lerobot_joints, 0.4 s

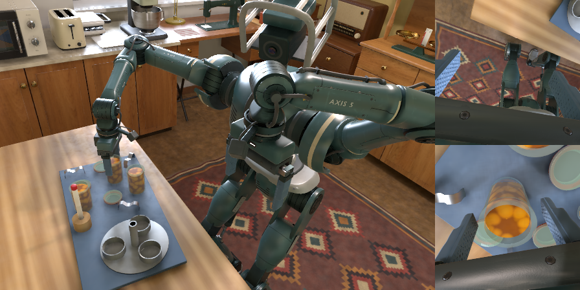R joints 113 66 -124 111 -86 74 -93, 415 -324 81, 0 0 -100, 71 71 1, 79. L joints -24 139 50 96 135 -97 40, 398 242 385, 0 0 -100, 0 -100 0, 110. Torso joints 339. Base. Camera 798 526 818, -58 -57 -58, -73 68 7
{"right_j1.pos": 112.7, "right_j2.pos": 65.5, "right_j3.pos": -124.3, "right_j4.pos": 111.2, "right_j5.pos": -86.1, "right_j6.pos": 73.9, "right_j7.pos": -92.6, "right_grip.pos": 72, "left_j1.pos": -24.4, "left_j2.pos": 138.9, "left_j3.pos": 50.0, "left_j4.pos": 95.6, "left_j5.pos": 135.0, "left_j6.pos": -97.2, "left_j7.pos": 40.1, "left_grip.pos": 100, "t1.pos": 339.5, "forward.pos": 0.0, "left.pos": 0.0, "turn_left.pos": 0.0}

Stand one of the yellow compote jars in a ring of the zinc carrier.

{"right_j1.pos": 112.8, "right_j2.pos": 65.6, "right_j3.pos": -124.3, "right_j4.pos": 111.2, "right_j5.pos": -86.0, "right_j6.pos": 74.0, "right_j7.pos": -92.6, "right_grip.pos": 48, "left_j1.pos": -24.4, "left_j2.pos": 138.9, "left_j3.pos": 50.0, "left_j4.pos": 95.6, "left_j5.pos": 135.0, "left_j6.pos": -97.2, "left_j7.pos": 40.1, "left_grip.pos": 100, "t1.pos": 339.5, "forward.pos": -0.2, "left.pos": -0.2, "turn_left.pos": 0.0}
